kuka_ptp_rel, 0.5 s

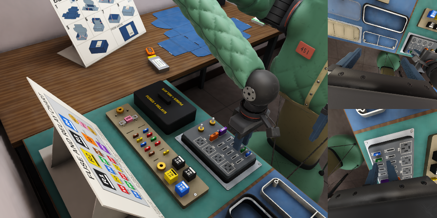R joints 119 20 -117 121 -73 64 1, 577 57 69, 0 0 -100, 100 -2 0, 24. L joints 116 60 -92 120 -69 101 -118, 614 284 279, 0 0 -100, 0 -100 0, 110. Torso joints 466. Camera 1098 324 686, -47 -57 -68, -79 61 3

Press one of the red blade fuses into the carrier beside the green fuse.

R: PTP_REL {A1 -0.68, A2 8.51, A3 -3.10, A4 -6.11, A5 0.21, A6 3.23, A7 -14.21}
L: PTP_REL {A1 -0.01, A2 0.14, A3 0.01, A4 0.02, A5 -0.01, A6 -0.02, A7 -0.10}
